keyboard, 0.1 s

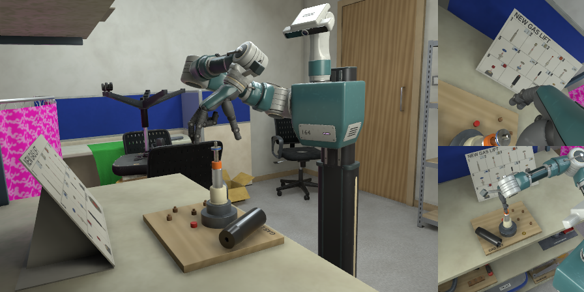R -12 132 872, 0 100 0, -97 0 -24, 96, tips 15 -10 124, 24 101 125, 6 105 125, -10 40 66, -22 39 59. Camera 384, -1 17 98, 100 5 0

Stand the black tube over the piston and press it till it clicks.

> d6 f9 s15 i1 e3 l1 x20 thumb 0 4 0 index 0 -4 0 middle 0 -3 0
